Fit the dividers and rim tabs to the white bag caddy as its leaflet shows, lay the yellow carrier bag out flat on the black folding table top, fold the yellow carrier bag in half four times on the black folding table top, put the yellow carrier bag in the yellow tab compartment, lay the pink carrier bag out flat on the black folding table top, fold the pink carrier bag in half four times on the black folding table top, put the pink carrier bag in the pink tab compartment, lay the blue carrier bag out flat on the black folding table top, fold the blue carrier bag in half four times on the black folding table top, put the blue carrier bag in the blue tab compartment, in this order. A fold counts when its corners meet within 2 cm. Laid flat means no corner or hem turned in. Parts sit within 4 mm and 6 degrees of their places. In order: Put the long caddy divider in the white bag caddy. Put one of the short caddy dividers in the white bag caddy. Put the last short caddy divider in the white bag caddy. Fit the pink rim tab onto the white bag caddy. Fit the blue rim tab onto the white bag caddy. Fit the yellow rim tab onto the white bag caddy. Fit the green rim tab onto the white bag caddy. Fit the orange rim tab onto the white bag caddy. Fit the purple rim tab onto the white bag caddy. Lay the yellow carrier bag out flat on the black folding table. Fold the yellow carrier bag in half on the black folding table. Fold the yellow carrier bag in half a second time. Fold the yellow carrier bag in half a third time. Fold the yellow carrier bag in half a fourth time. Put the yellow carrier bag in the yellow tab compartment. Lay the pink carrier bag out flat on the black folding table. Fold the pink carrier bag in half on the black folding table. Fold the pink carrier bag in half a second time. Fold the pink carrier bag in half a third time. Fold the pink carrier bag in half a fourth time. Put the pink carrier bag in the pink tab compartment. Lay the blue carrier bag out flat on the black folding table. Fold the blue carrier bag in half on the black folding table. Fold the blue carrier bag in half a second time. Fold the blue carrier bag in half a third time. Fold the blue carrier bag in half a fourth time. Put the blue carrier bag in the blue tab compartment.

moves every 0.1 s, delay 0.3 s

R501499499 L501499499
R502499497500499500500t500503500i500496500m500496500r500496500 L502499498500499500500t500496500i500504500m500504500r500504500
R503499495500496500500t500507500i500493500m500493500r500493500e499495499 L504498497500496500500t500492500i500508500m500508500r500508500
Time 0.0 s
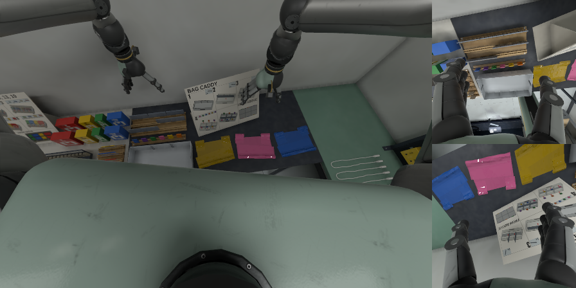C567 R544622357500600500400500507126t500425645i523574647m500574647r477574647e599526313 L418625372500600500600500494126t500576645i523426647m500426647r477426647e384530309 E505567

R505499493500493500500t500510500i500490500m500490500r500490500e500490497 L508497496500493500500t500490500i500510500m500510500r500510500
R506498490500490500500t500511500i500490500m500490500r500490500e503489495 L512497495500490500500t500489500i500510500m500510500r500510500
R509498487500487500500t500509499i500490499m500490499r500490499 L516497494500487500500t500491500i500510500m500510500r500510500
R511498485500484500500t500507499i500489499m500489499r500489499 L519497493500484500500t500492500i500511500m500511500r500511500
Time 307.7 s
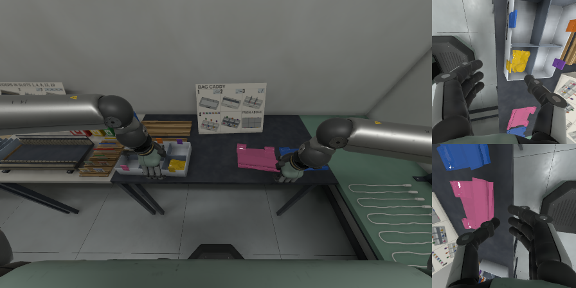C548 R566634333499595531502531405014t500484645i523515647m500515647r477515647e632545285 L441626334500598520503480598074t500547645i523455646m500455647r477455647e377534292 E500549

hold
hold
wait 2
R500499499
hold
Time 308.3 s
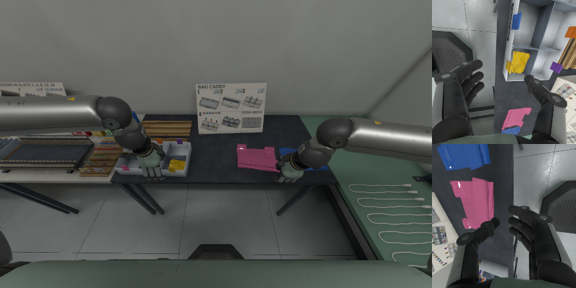C548 R566634333499595531502531405014t500484645i523515647m500515647r477515647e632545285 L441626333500598521498479598074t500547645i523455646m500455647r477455647e376534292 E500549

hold
B500497500
B500487500
B500474500
B501461500
R506501499 L506498498 B501451499
B501443499
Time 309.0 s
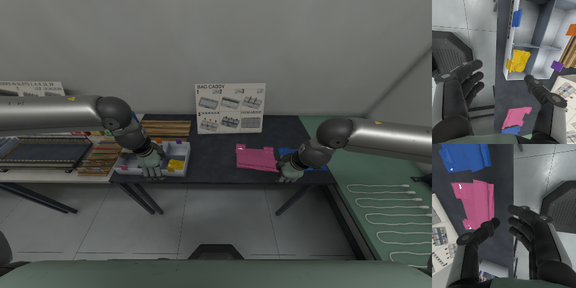C548 R567633333499595531502531405014t500484645i523515647m500515647r477515647e634545285 L441626333500598521498479598074t500547645i523455646m500455647r477455647e378534292 E500549

L501499499 B501440500
B501439500
B501442500
R499499499 B501448499
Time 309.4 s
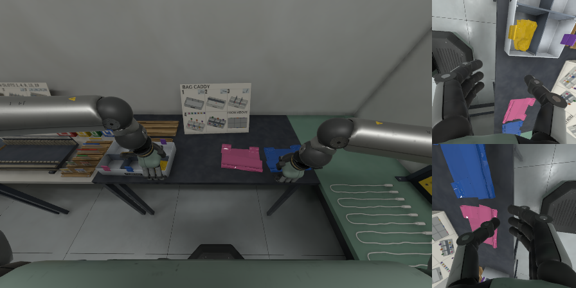C548 R566634333499595531502531405014t500484645i523515647m500515647r477515647e629545284 L441626333500598521498479598074t500547645i523455646m500455647r477455647e373534292 E500549

B501457499
B500467499
B500480500
hold
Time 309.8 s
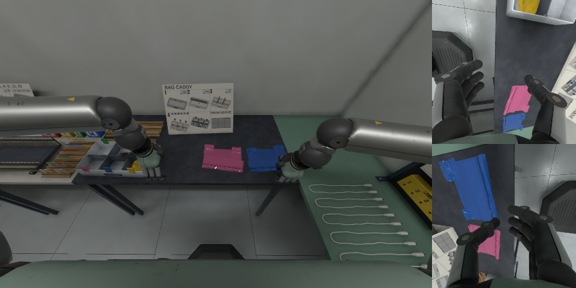C548 R566634333498595531502531405014t500484645i523515647m500515647r477515647e628545285 L440626333500598521498479598074t500547645i523455646m500455647r477455647e372534291 E500549

hold
hold
hold
hold
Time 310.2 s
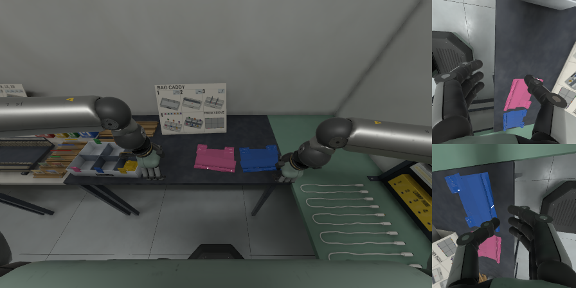C548 R565634333498595531502531405014t500484645i523515647m500515647r477515647e631545285 L440626333500598521498479598074t500547645i523455646m500455647r477455647e374534291 E500549

hold
hold
hold
R493500503 L501500498
